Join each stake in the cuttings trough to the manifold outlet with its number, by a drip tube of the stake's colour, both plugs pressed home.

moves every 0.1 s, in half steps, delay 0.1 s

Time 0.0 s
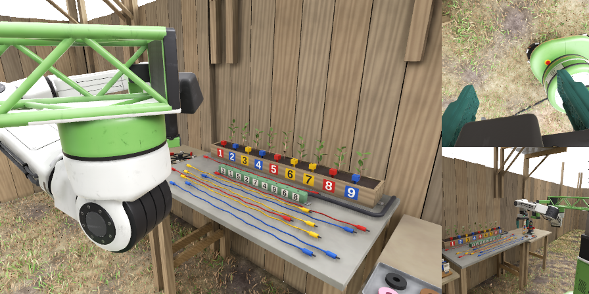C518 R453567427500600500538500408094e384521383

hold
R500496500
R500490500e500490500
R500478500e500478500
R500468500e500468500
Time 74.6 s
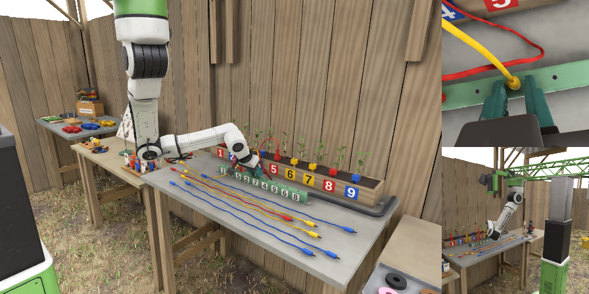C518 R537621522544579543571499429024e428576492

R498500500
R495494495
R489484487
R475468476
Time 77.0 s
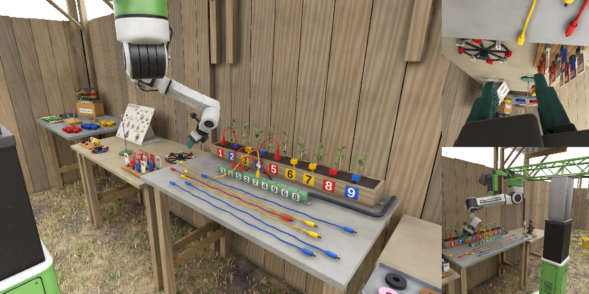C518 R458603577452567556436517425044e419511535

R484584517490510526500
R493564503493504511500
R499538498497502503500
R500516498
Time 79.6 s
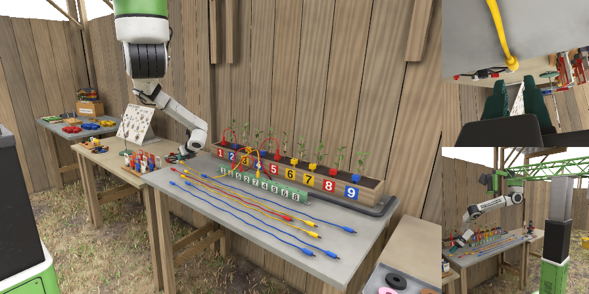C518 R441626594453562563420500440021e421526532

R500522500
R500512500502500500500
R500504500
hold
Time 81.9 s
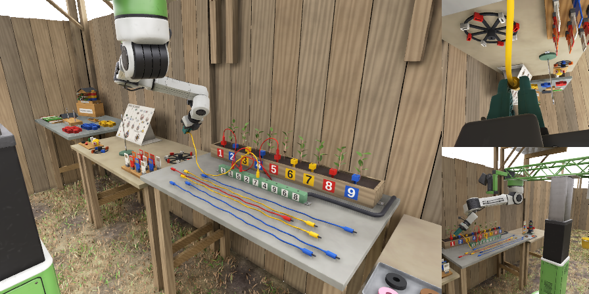C518 R455581582462567564422513439011e402510529

R617498413500492447500e509550496
R624502412498490440500
R630504414495488435500
R633504415491484434500
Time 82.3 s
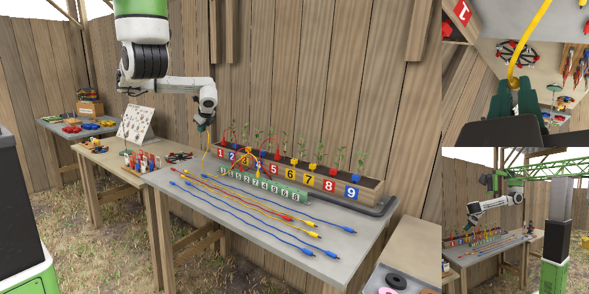C518 R479580563487578561437542434012e405524527

R635504415489482436500
R638504414486480439500
R636504413483478442500
R635504415480474446500
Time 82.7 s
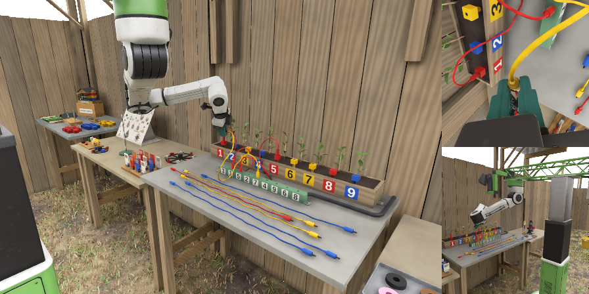C518 R505581547513582555466556424012e414539524

R637502416479472450500e601578473
R638502414478472454500
R636502413477470458500
R633502415476468461500
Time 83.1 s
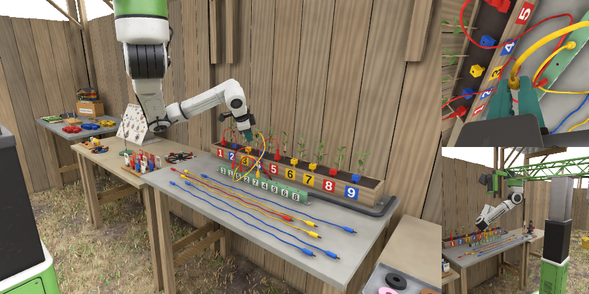C518 R537582527535582546507547412012e442560516

R630502420477466466500e619536456
R622500428477464468500e613522459
R610498442478464472500e600512460
R601500456479466475500e589504464
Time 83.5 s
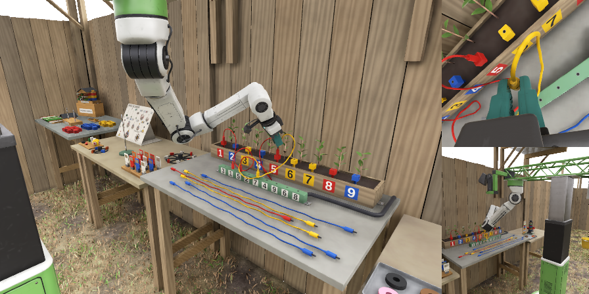C518 R561582512542580542535528411012e460565509

R593502481481470477500e575500469
R587508506484474482500e562498472
R576520526487478487500e549492483
R565532538490484489500e537488492
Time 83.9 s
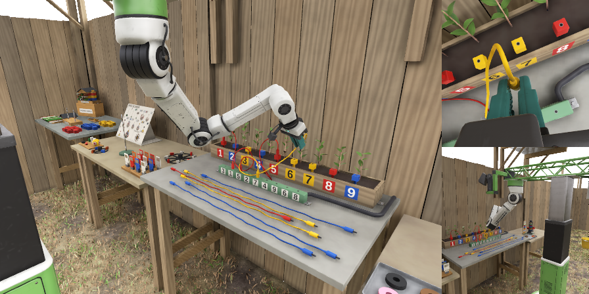C518 R583584507545580540560506420012e480565500

R555540546494490490500e525488498
R548540548497494493500
R537540544
R527536533
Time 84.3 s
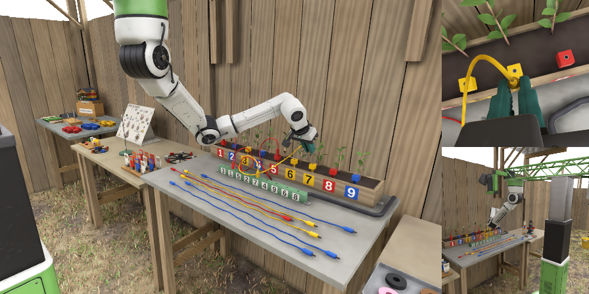C518 R593592515546579540566500425012e484563500

R516524520
R506512510
hold
hold
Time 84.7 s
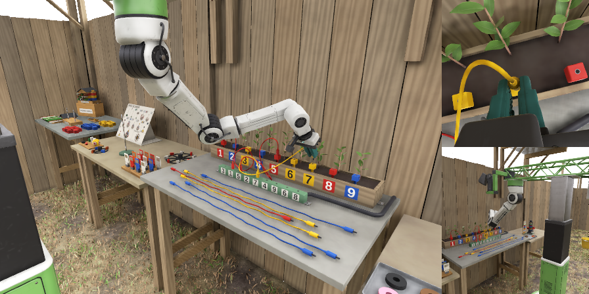C518 R597597519547579540566499425012e486562499

R500498502
hold
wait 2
R500504500
R500510498
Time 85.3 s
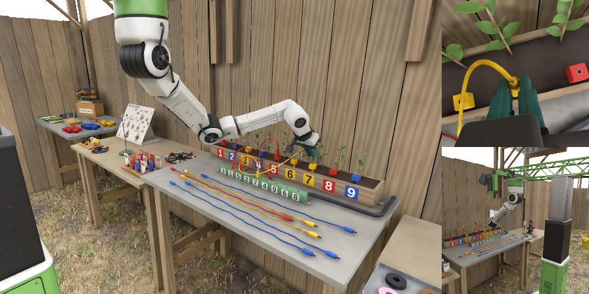C518 R597598519547579540566500425012e486562499

R500514498
R499516498
R498518500
R498518500
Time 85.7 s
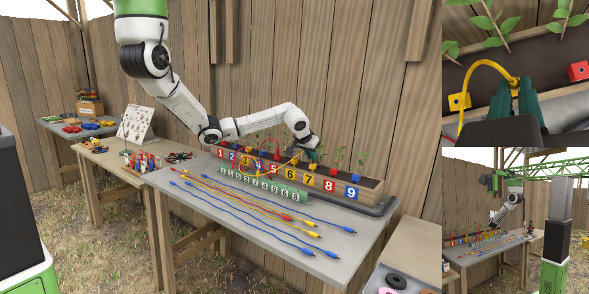C518 R597601519547579540566500425012e486563499

R499522498
R499530498
R501538496499500504500
R499540496
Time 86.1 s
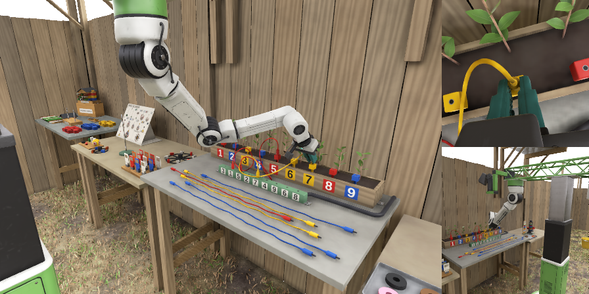C518 R597604519548577542566500425012e485564497

R495542495
R491542496492500506500
R493542496
R497542495
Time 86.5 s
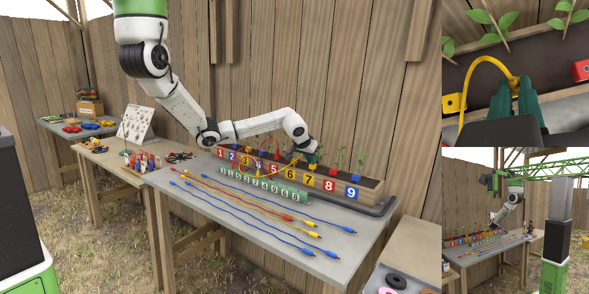C518 R597605519549577542566499425012e484565497

R497534495
R495532497
R495514497496500507500
R497498497497500505500e506490510
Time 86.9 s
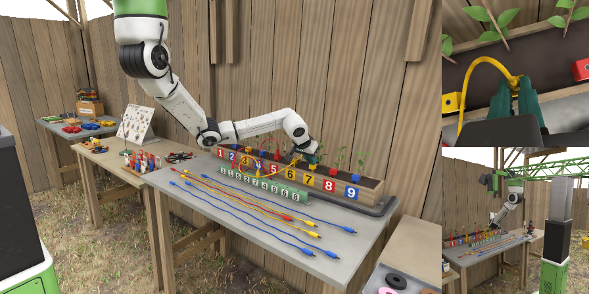C518 R597605519548577542566500425012e485565497

R499494498
hold
hold
R499494498500500500513
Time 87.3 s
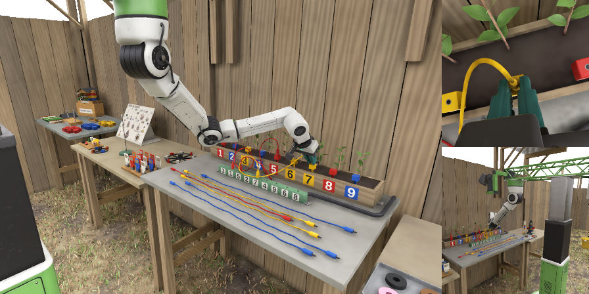C518 R597605519546579540566500425011e486563498

hold
hold
hold
hold
hold
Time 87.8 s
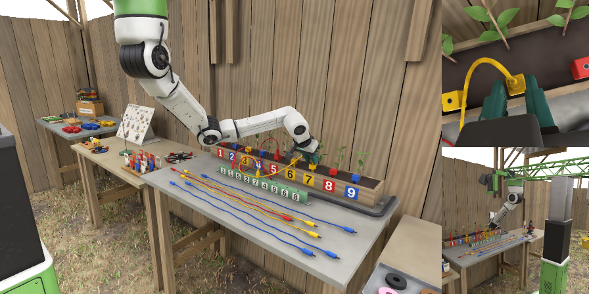C518 R597604519546579540566500425024e485563498

R497496497
R492490492
R479478483
R464460469
R451448455
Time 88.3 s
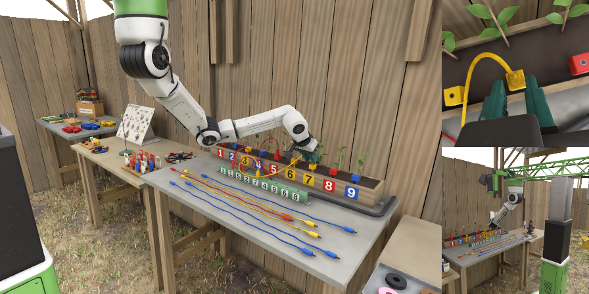C518 R593601516546579540566500425024e482566498

R444440450
R436440448501500502520
R430442448503504503500e464518496
R421454461507510506500e455516500
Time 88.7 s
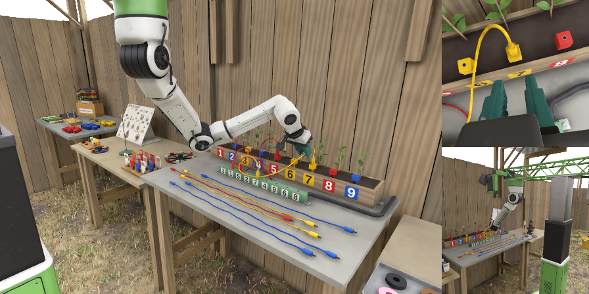C518 R583590507546579541566500424024e476569496

R413474483511518513500
R415494502516526518500
R420510516518528519500
R427516524518528521500e430508510
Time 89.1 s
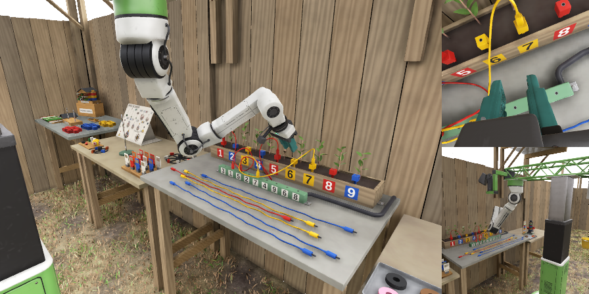C518 R564584503546579541553513416037e461574496

R428518526518528521500e432500517
R429518528518528521500
R431520529517526523500
R433522529517524525500
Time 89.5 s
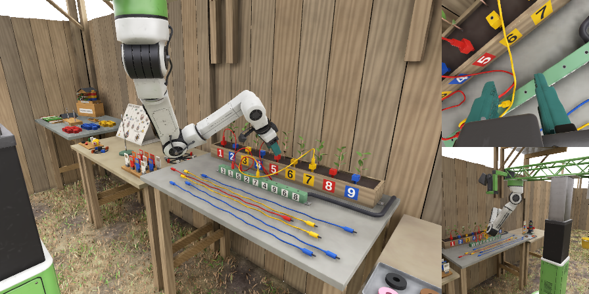C518 R551587508544579543535529411044e449574498

R436522528517524525500
R436520528517524525500
R436520528516522526500
R436522526516520528500
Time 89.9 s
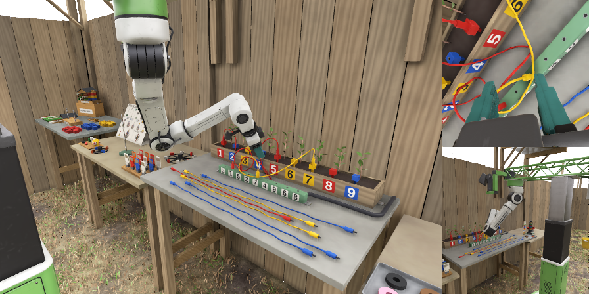C518 R537592514538581546512545411044e436570504

R438522526516520528500
R440520527514520528500
R440518527513518530500
R441518525513516532500
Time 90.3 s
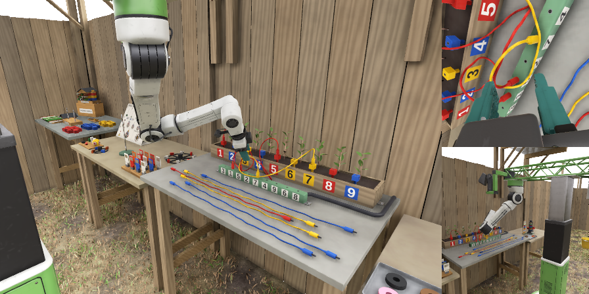C518 R524597520529582550489555417044e427562511

R443518523513516534500
R445518524511516533500
R445518524511514533500
R447518524510512535500
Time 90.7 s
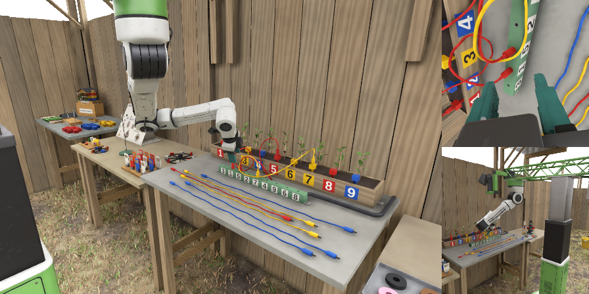C518 R510601526514582556463557426044e421552518

R449518525508512535500
R451518523506512534500
R449516523508510537500
R453516524508510537500
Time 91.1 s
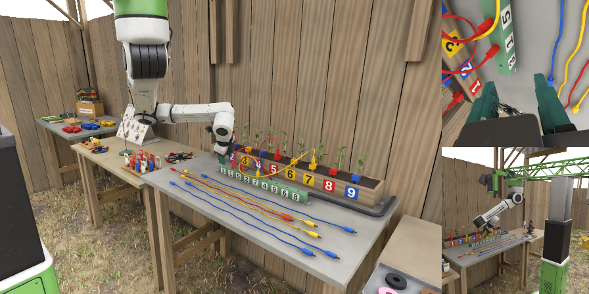C518 R499605531498580560443549434044e422545523

R453518524503508538500
R455518524501508537500
R457518527503506538500
R459520527503506538500
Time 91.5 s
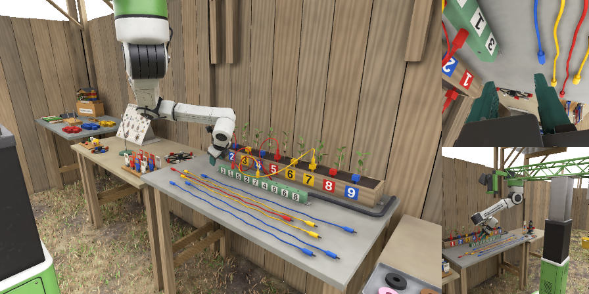C518 R490608536483576563429535439044e424541526

R461520528501506537500
R461522528499504537500
R462526528497504536500
R468526523498504533500
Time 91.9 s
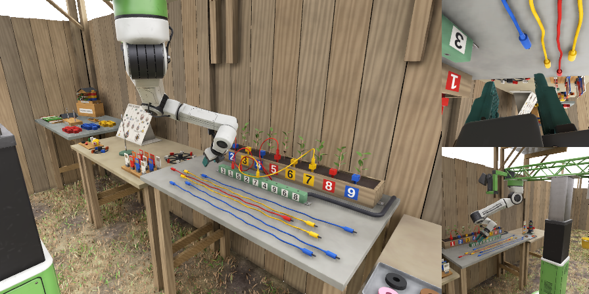C518 R482613542466568565419515443044e430539529

R479520518499502522500
R489514510499500512500
R497508503
hold
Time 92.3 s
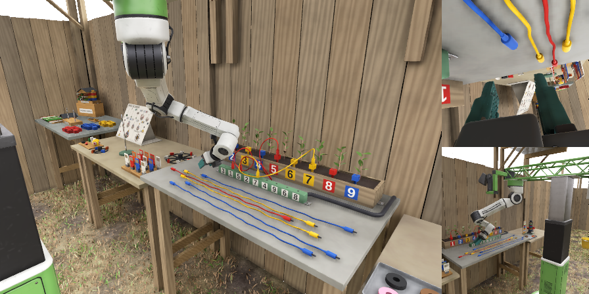C518 R477618546456561565417500444044e434540529

hold
hold
R500502500500498500477
R500504500500496500500
R498508501498492500500
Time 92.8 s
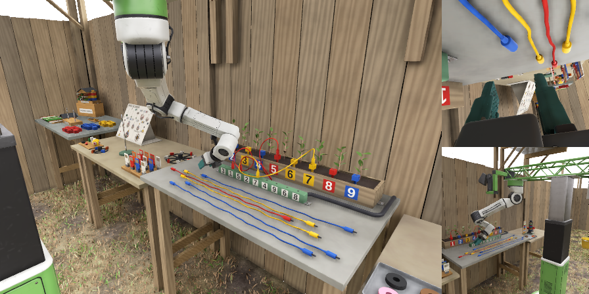C518 R477618546455561565417500444044e434540529

R497514503498486500500
R497520503500482500500
R497524503500482498500
R497526503500482498500
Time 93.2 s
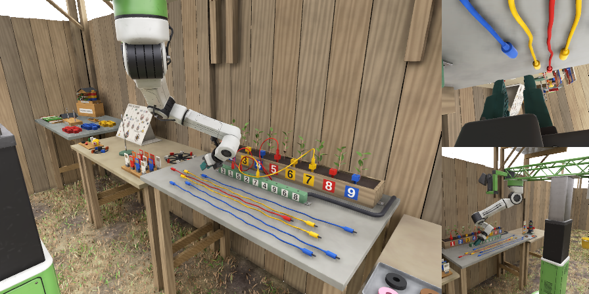C518 R477621547450562560423499436021e436543527

R497526503500484500500
R498526501500486500500
R498526501500490500500
R498522500
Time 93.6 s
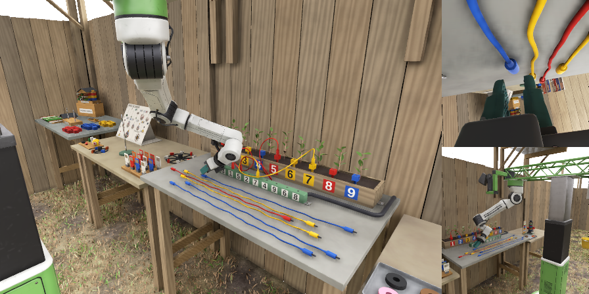C518 R476627547443562554431500427021e438548525

R500518500
R500512500
hold
hold
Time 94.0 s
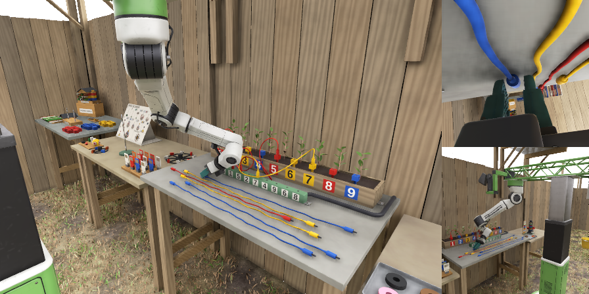C518 R476631547442562553433500426021e439550523

R500500498500500500479
hold
hold
hold
hold
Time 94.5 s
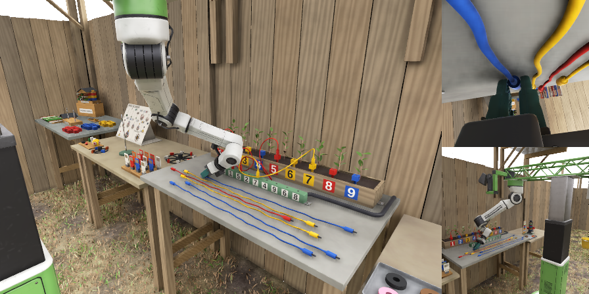C518 R476631547442562553433500426012e440550523

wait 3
R500496500
R500488500
R500474500500500498500
R500460500501498494500
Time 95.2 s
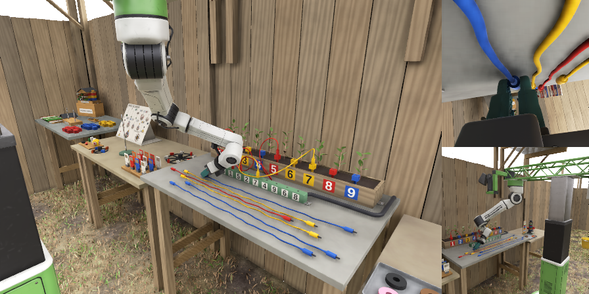C518 R476630547442562553433500426012e439549524

R502448500506498483500
R506442499509498471500
R509452496506498465500
R511466496506496465500
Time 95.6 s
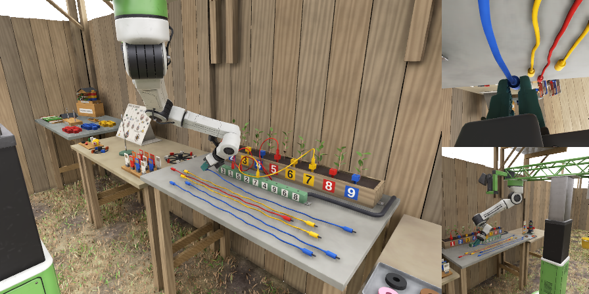C518 R477620547449567554434511426012e432545526

R514474495507496463500
R514474495505496462500
R514476493503494462500
R516478492503492464500
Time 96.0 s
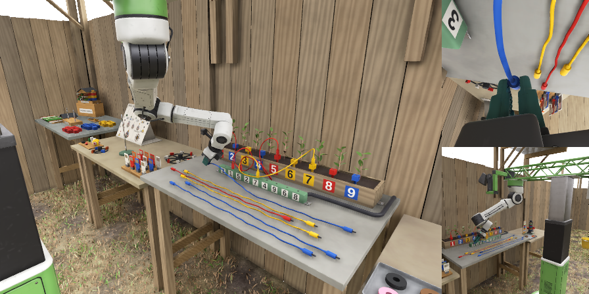C518 R479614546467576556442531425012e420543524

R519480490503492464500
R521480491501492463500
R521482489499492463500
R521482489499492463500
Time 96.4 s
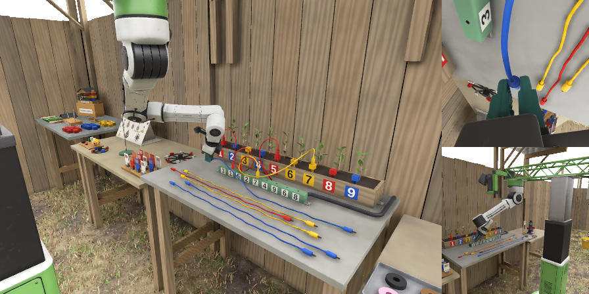C518 R483609544486582556457545422012e410544519

R521484489499490463500
R524488487496488464500
R526490486494486466500
R526492486494486466500
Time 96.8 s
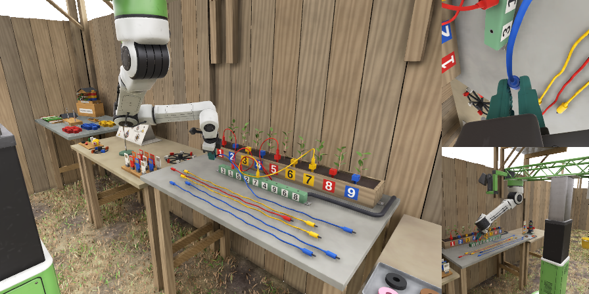C518 R488606541506584553479553418012e401549510

R526492486494486466500
R526492486494486466500
R526496486491482467500
R529500482489480469500
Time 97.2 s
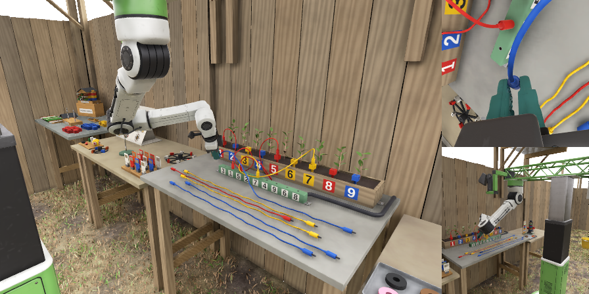C518 R493604539520584551499552415012e398554503

R531500483489480469500
R529500482489480471500
R529502482486478472500
R531502483486476474500
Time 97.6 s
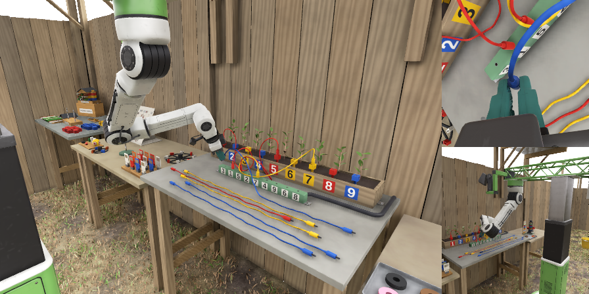C518 R499604535531582548522542412012e398562495

R531500483486476474500
R533500483485476476500
R535502482485474478500
R537504482485472478500
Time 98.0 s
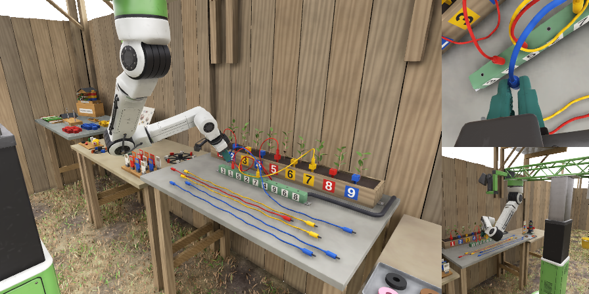C518 R506605532538581545545526414011e403569486

R542504481484472480500
R545504482486472480500
R554512488487476485500
R558520497489480487500
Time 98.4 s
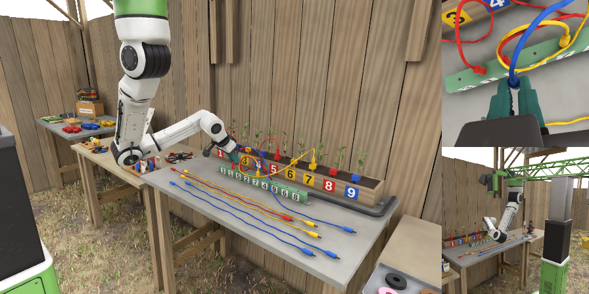C518 R516606527542579544566507425012e415579477

R553524509494488492500e564528474
R542526514497494495500
R531526518
R521522517
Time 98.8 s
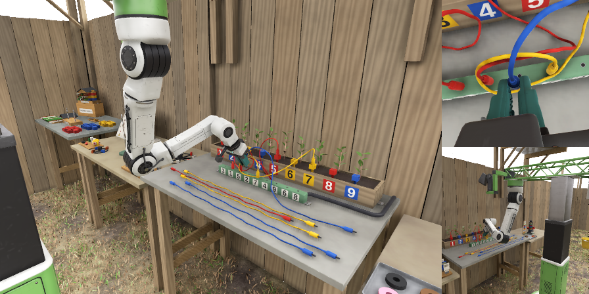C518 R527611529542580543572500430012e427584473

R510516511
R503508503
hold
R500500500
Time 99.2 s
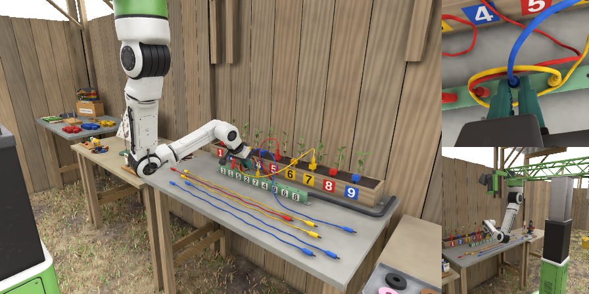C518 R529614531542579544572500430012e428584473

hold
hold
hold
R500504500
R499508498502500500500
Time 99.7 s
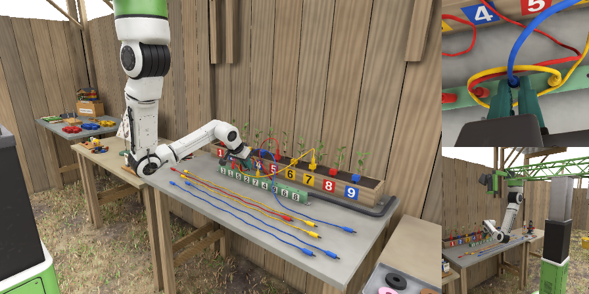C518 R529615531542579544572500430011e428584473

R499510498
R499512498
R499516498500500498500
R498518500
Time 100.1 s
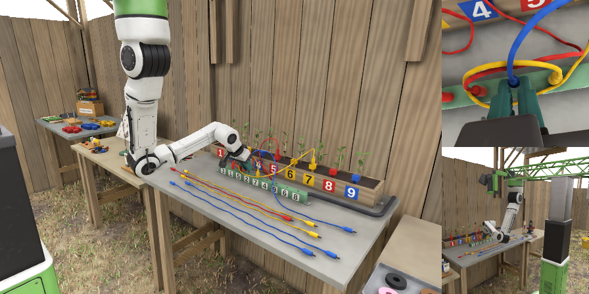C518 R528618531543579544572500430011e426584473

R498524500500500500500
R499530498498500501500
R500536498497500503500
R501540496495500505500
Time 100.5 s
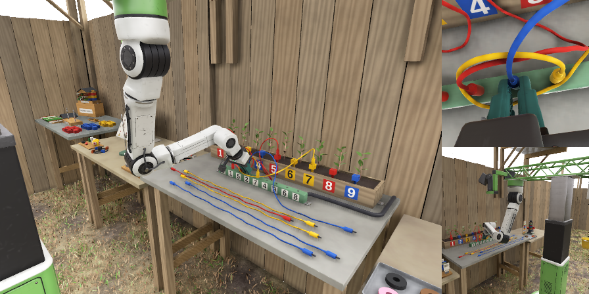C518 R528620531544577546572500431011e425583473

R499540498e510506492
R494534499
R497536497
R499536498
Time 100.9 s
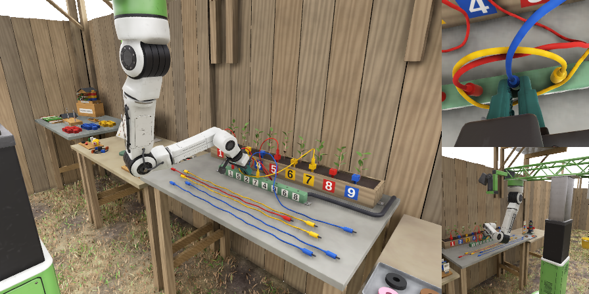C518 R528621531545577546572500430012e424583473

hold
R497532497
R499516498
R498500500494500507500
R500496500
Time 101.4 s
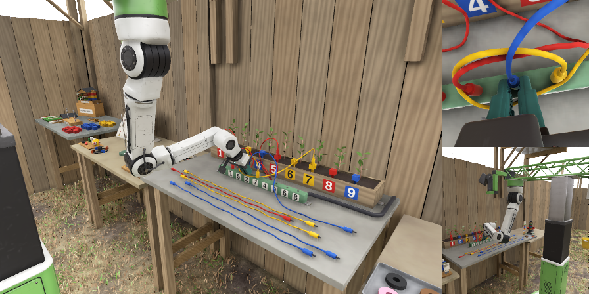C518 R528621531544578545572500430012e425584473

hold
R500496498
hold
hold
R500496500500500500512
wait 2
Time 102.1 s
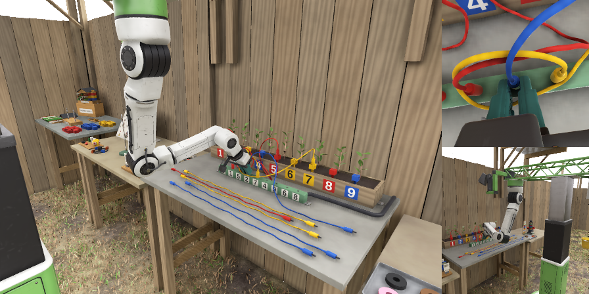C518 R528621531542579544572500431012e426584473

hold
hold
hold
R497498497
